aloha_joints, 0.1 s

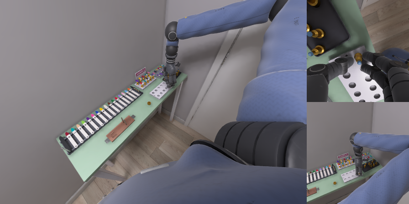R joints 122 56 -130 115 -74 12 -36, 655 -415 38, -6 -1 -100, -100 1 6, 16, tips 0 -20 177, 15 19 178, -15 18 178. Torso joints 601. Base. Camera 125 -39 572, 58 -27 -77, -42 -91 0
[2.134, 0.980, -2.274, 2.003, -1.286, 0.218, -0.627, 0.11, 0.000, -0.020, 0.177, 0.015, 0.019, 0.178, -0.015, 0.018, 0.178, 0.601, 0.000, 0.000, 0.000]

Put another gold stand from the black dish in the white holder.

[2.147, 0.977, -2.282, 2.005, -1.285, 0.226, -0.625, 0.11, 0.000, -0.020, 0.177, 0.015, 0.019, 0.178, -0.015, 0.019, 0.178, 0.601, 0.000, 0.000, 0.000]
